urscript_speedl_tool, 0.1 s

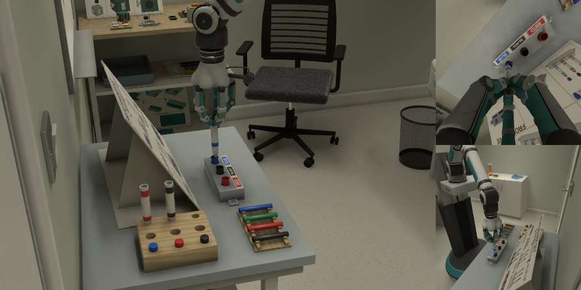R -25 555 1287, 0 100 0, -99 0 -12, 13, tips 0 -12 148, 14 -4 148, 9 13 148, -9 12 148, -12 -4 146. Base. Camera 714, -1 44 90, 100 3 0

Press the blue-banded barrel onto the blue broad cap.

speedl(in_tool([0.008, -0.003, 0.043, 0.00, 0.00, 0.00]), a=5)
rq_move(255)
set_thumb([0.000, 0.000, 0.000])
set_index([0.000, 0.000, 0.000])
set_middle([0.000, 0.000, 0.000])
set_ring([0.000, 0.000, 0.000])
set_little([0.000, 0.000, 0.000])
set_base([0.000, 0.000, 0.00])
